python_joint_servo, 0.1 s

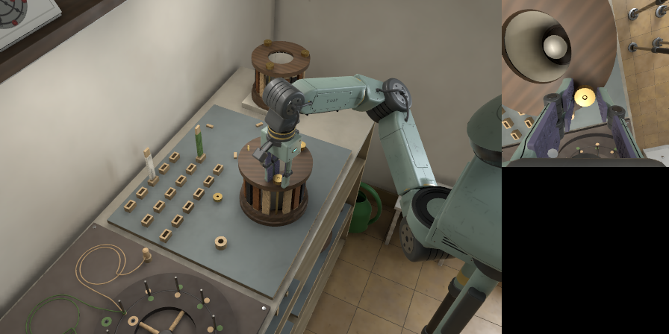R joints 47 112 -59 108 -58 110 -9, 598 86 1064, 0 0 -100, -99 14 0, 31. Torso joints 601. Base. Camera 182 762 1916, 42 -56 -72, -80 -59 0
arm.servo_j([0.829, 1.947, -1.026, 1.887, -1.012, 1.923, -0.161])
arm.gripper.move(0.031)
torso.move(0.601)
base.move(0.000, 0.000, 0.000)

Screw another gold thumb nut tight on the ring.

arm.servo_j([0.820, 1.932, -1.015, 1.883, -1.022, 1.940, -0.695])
torso.move(0.600)
